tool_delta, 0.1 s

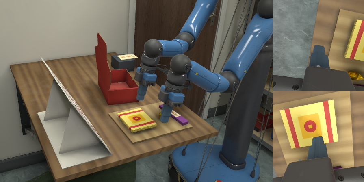R 48 615 1178, -18 98 -10, -47 0 88, 0. L 139 615 1008, -18 98 -10, -47 1 88, 0. Base. Camera 738, 2 44 90, 100 -5 0

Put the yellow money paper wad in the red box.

R509535518500500500500 L509535518500500500500 B500500500
